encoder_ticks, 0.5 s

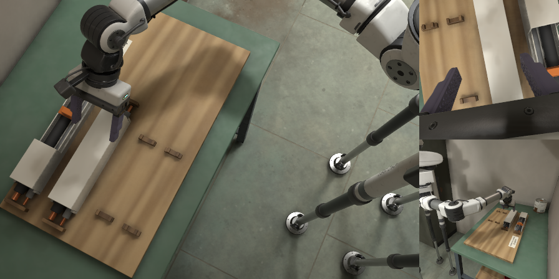R joints 6 94 -84 87 -74 64 -24, 671 465 157, -11 55 -83, 98 20 1, 79. Torso joints 645. Base. Camera 314 538 961, 18 -23 -96, -79 -62 0
2121,3115,1089,3032,1206,2776,1779,79,645,0,0,2048

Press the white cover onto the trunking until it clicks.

2145,3125,1104,3053,1220,2791,1780,79,645,0,0,2048
